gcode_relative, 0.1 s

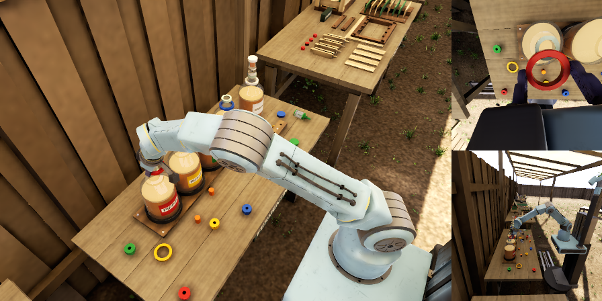R 695 138 303, 33 5 -94, 16 -99 0, 61. Base. Camera 146 491 1050, 39 -55 -74, -83 -56 -3

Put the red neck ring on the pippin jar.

G91 G1 X6.1 Y-1.0 Z-1.6 A0.0 B0.0 C0.0 S55.3
